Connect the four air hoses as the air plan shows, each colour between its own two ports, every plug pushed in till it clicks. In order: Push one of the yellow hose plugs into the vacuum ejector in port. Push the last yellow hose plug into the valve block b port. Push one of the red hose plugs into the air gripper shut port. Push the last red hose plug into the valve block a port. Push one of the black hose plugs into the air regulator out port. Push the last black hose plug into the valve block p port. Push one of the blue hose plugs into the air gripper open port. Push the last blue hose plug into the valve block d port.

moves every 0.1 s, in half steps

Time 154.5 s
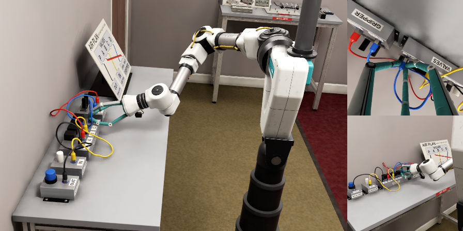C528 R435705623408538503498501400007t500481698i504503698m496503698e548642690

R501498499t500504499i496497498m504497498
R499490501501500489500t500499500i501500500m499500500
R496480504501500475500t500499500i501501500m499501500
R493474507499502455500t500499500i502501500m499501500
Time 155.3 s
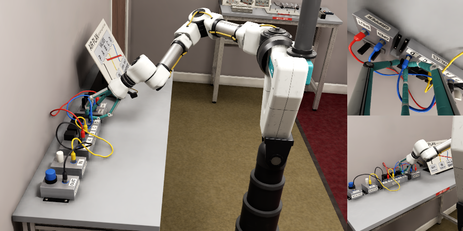C528 R434703625436576502497501400019t500476699i510510699m491506698e541623689

R487492504500502422500t500504500i499496498e432426440
R489494499498502426500t500504500i499494498e427448428
R490496498498500432500i499492498m501500500
R493498498497500443500
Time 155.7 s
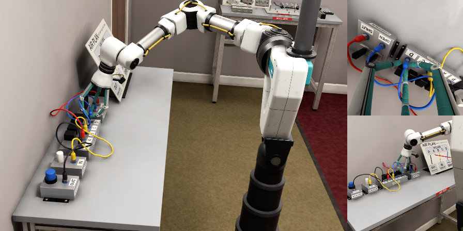C528 R434704626472596501497500400016t500481699i510510698m492506698e529612678

R494498497499500455500i499491499
R497498497499502469500
Ri498493499
Ri497495499
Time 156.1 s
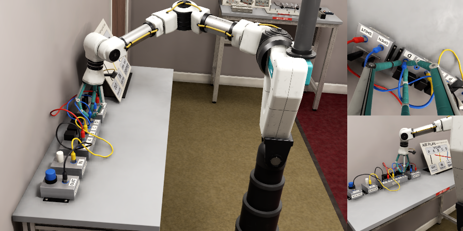C528 R434704625489599500497500400015t500481699i511504698m491507698e522611669

R503498500501500499500i497497499
Ri496498499
Rm501499499
hold
Rt500500501i500501501m497500501
R504500499t500506501i502502501
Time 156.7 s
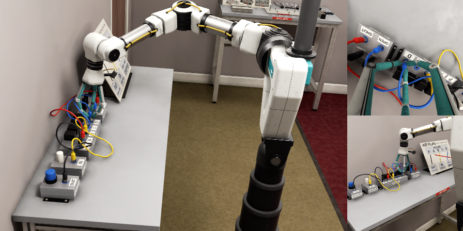C528 R434704625489599500497500400015t500481699i510505698m490507698e521611668

R504502499501500499500i501502501
Rt500506498i491495497m509494497
Rt500513494i478488491m522487491
Rt500518493i473485488m527484488
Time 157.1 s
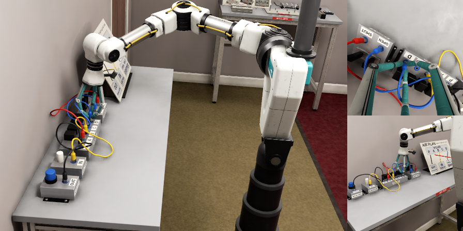C528 R435705626490599501497501400010t500487698i509504699m490506699e521611668

R501500499t500517493
R501512499
R501526499
R503540500t500519493i472484486m529483486
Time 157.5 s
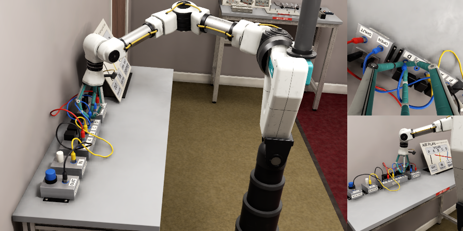C528 R434705625489599501497500400009t500488697i508504698m490506699e521612668

R503550500t500522491i469483484m532481483
R501552501t500524490i466481482m536479481e493522493
R500544503
R500542503
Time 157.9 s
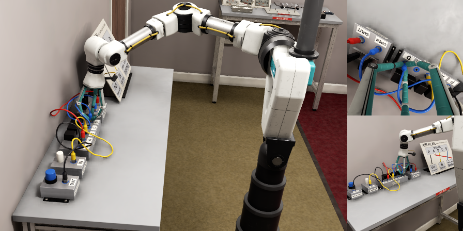C528 R435707625489599501497500400008t500488697i508503697m491506698e520613667

R500538503
R500524503
R500506503
R500498503
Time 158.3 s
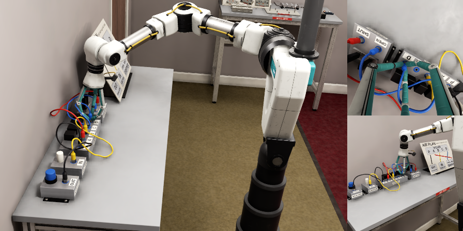C528 R435707625489599501497500400008t500488697i508503697m491506698e521613667

R501492501
R501492501
hold
hold
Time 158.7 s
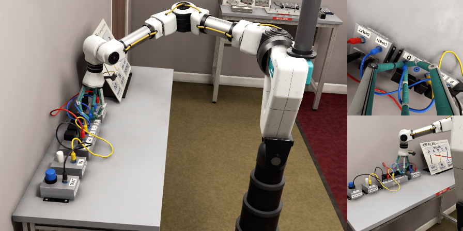C528 R435707625490600501497500400008t500489697i508504698m491506699e521612668

Rt500521492i469483484m531481483
Rt500505498i487494494m513491493
Rt500485502i512508501m489505500
Rt500477503i522513502m479511501
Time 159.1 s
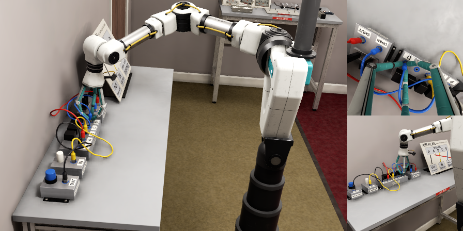C528 R435707626490600501497501400021t500480698i513507698m487508698e521612668

Rt500477502i524515501m477512501
Rt500490501i513508501m480510501
Ri503502500m480509501
Rt500501500i499499500m479509501
R496488493m478510502
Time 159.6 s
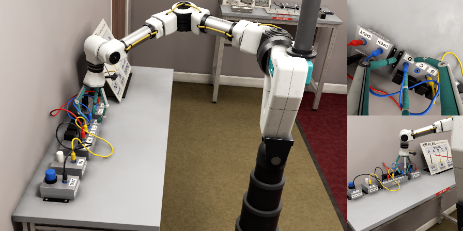C528 R436707626490600501497501400052t500464700i531518700m478514697e521612668

R496474493m476510502
R499444493m475510502
R500398494500500503500m474509502e514452509
R512366495500500503500m483505501e523434517
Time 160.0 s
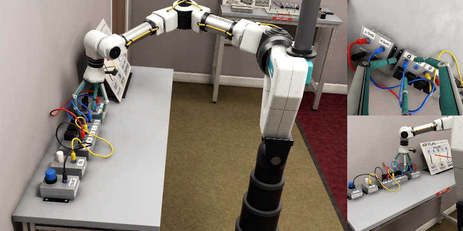C528 R435700626490599501497501400066t500465699i531518699m458523700e522609669

R529344493500500508500m494501501e535428530
R557350491499500514500m500499501e558432552
R592378492500500521500m511495500
R624414490501500528500m515494499
